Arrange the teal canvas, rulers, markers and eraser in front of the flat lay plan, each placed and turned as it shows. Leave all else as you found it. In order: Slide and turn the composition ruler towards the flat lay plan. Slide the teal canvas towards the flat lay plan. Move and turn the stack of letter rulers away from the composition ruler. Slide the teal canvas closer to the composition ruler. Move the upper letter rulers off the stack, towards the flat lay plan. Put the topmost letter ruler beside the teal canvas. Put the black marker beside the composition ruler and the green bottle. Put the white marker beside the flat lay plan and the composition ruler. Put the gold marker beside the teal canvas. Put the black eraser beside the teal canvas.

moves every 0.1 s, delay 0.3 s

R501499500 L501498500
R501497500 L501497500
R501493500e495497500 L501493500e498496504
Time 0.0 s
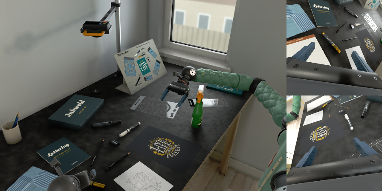C530 R540685560446552434426509567110e690688622 L444681418496562579592472527110e521725310

R501488500e495491500 L502487500e498490504
R502482500e495485500 L502481499e498484504
R502477499e495482500 L502477499e497481505
R501473499e493480500 L501473500e496478506
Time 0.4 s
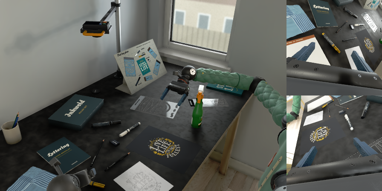C530 R540684560446552434426509567110e690688622 L444680419496562579592472527110e521724310

R501474500e493480500 L501474500e496478506
R501475501e494480500 L501475500e497478505
R501477500e495481500 L501477500e498480504
R501476499e494480500 L501476500e497479505
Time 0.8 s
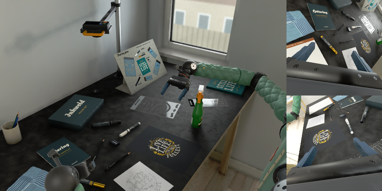C530 R540674560446552434426509567110e690679622 L444670418496562579592472527110e520715310

R501477499e494481500 L501477499e497480505
R501479500e495482500 L501478499e498481505
R501478500e495481500 L502478500e498480505
R502476500e495480500 L502475500e497478505
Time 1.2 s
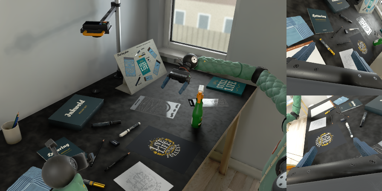C530 R540664560446552434426509567110e690670622 L444660418496562579592472527110e520706310

R502477500e495480500 L501476500e497479505
R501478500e494481500 L501478500e497480505
R501479500e494482500 L501479500e498481505
R501477500e494481500 L501476500e497479505
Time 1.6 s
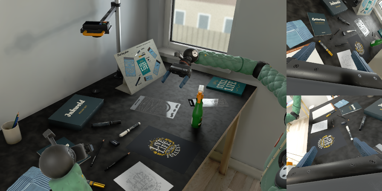C530 R540655560446552434426509567110e690661622 L444651418496562579592472527110e520697310

R502477500e494481500 L502476499e497480505
R502477500e494482500 L502478499e497481505
R501479500e494483500 L502479500e498482505
R501479500e494482500 L501479500e498481505
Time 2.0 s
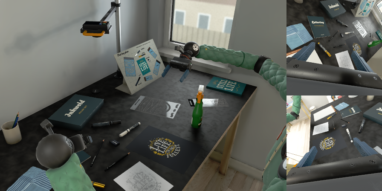C530 R540646560446552434426509567110e690652622 L444642419496562579592472527110e520688310

R501482500e495482500 L501481500e499482505
R502487500e495486500 L501486500e499486504
R501492500e495493500 L502492500e498493505
hold
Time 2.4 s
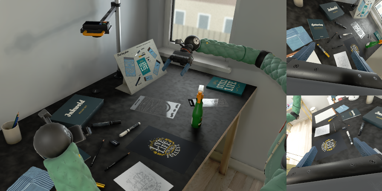C530 R540638560446552434426509567110e690643622 L444634418496562579592472527110e520679310

hold
hold
hold
hold
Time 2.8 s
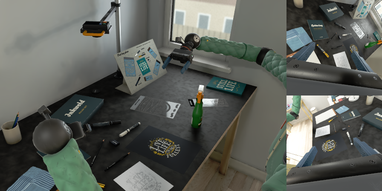C530 R540636560446552434426509567110e690638622 L444631418496562578592472527110e521675310

R502498499 B502501500
B508504500
B516508500
B523512500
B528514500
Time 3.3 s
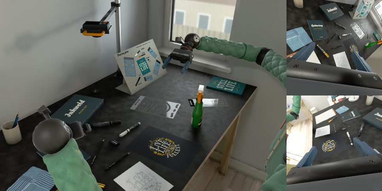C530 R540635560446552434426509567110e690638622 L444631418496562579592472527110e521675310

B529515500
L502497498 B528515500
B524512500
B516508501
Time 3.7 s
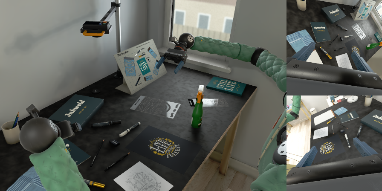C530 R530636561446552434426509567110e679639622 L433632419496562578592472527110e511675311

hold
hold
hold
hold
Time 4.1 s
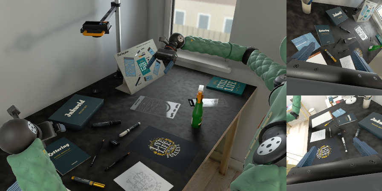C530 R518636560446552434426509567110e669638622 L422632419496562579592472527110e500675310

hold
hold
hold
hold
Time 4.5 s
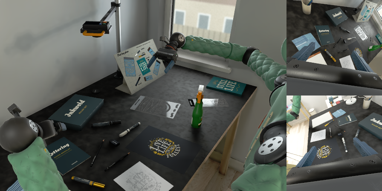C530 R519635560446552434426508567110e669638622 L423630419496562579592472527110e500675310

hold
hold
hold
R503509506503504498500
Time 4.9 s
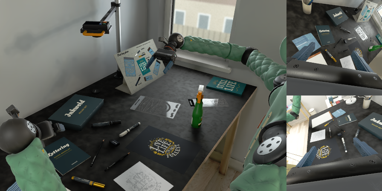C530 R518636560446552433426509567110e668638622 L422631419496562579592472527110e500675310

R505519513506509496500
R507526518508512495500
R508530520509514494500
R508533522509515492500
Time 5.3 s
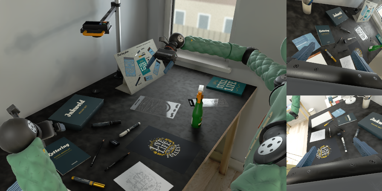C530 R519637561445553435428509568110e669638622 L422631419496562579592472527110e500675310

R508535522508515491500
R507537522508515491500
R507538522508515491500
R508540522507515490500
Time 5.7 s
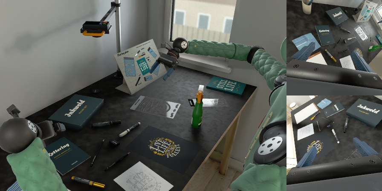C530 R521650569440565454443505582110e676636622 L422631419496562579592472527110e500675310

R509543522506515489500e493504500
R508546522505514489500e492504501
R507548521505514490500
R506546517504512491500
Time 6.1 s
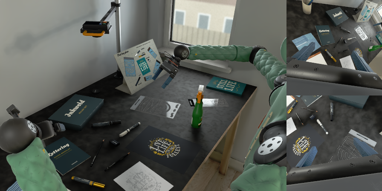C530 R524667579442577474463503593110e679636622 L422631419496562579592472527110e500675310

R505540512502508493500
R504530507501505496500
R503522503
R502510500
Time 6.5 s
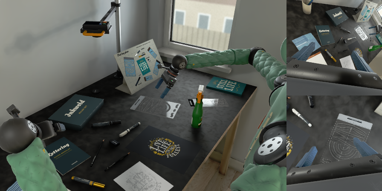C530 R526687587451586490482501598110e677639622 L422631419496562579592472527110e499675310

hold
hold
hold
hold
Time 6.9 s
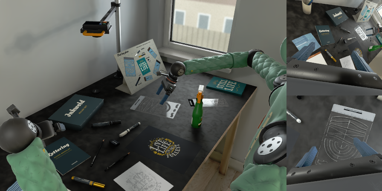C530 R527697590454588493486500599110e676641621 L422631419496562579592472527110e499675310

hold
R501497499
hold
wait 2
R499514502
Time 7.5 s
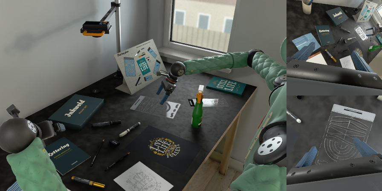C530 R527697589453588493486500599110e676641621 L422631419496562579592472527110e499675310

R496530504
R496537504
R498532503e489511499
R500523501e492506500
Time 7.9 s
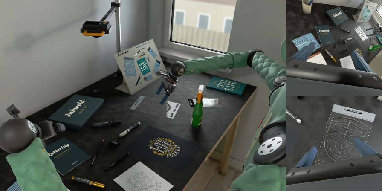C530 R527698590453588493486500599110e676642621 L422631419496562579592472527110e499675310

R501513500501500500500
R502506500
R501504500
R501503500
